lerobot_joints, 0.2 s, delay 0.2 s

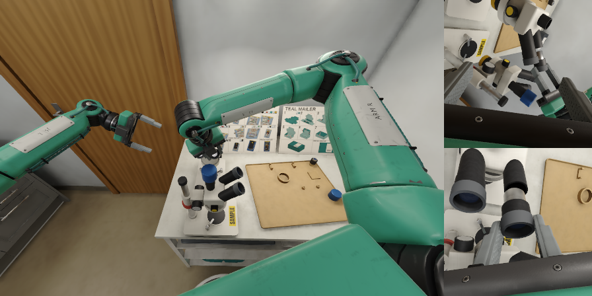R joints 109 26 -104 117 -93 97 83, 512 -114 306, 25 -33 -91, 5 -93 35, 39. L joints 81 37 -78 76 -41 77 -151, 646 97 326, -29 -81 -50, 9 -55 83, 110. Torso joints 714. Base. Camera 136 -24 691, 70 -22 -68, -30 -95 0
{"right_j1.pos": 109.1, "right_j2.pos": 26.1, "right_j3.pos": -103.7, "right_j4.pos": 117.2, "right_j5.pos": -92.7, "right_j6.pos": 96.9, "right_j7.pos": 83.0, "right_grip.pos": 35, "left_j1.pos": 80.9, "left_j2.pos": 37.0, "left_j3.pos": -77.5, "left_j4.pos": 76.0, "left_j5.pos": -41.3, "left_j6.pos": 77.1, "left_j7.pos": -151.0, "left_grip.pos": 100, "t1.pos": 713.8, "forward.pos": 0.0, "left.pos": 0.0, "turn_left.pos": 0.0}

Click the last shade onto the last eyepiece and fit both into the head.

{"right_j1.pos": 108.4, "right_j2.pos": 26.8, "right_j3.pos": -104.4, "right_j4.pos": 117.0, "right_j5.pos": -94.4, "right_j6.pos": 96.1, "right_j7.pos": 81.7, "right_grip.pos": 24, "left_j1.pos": 80.9, "left_j2.pos": 37.0, "left_j3.pos": -77.5, "left_j4.pos": 76.0, "left_j5.pos": -41.3, "left_j6.pos": 77.1, "left_j7.pos": -151.0, "left_grip.pos": 100, "t1.pos": 713.8, "forward.pos": 0.0, "left.pos": -0.1, "turn_left.pos": 0.0}
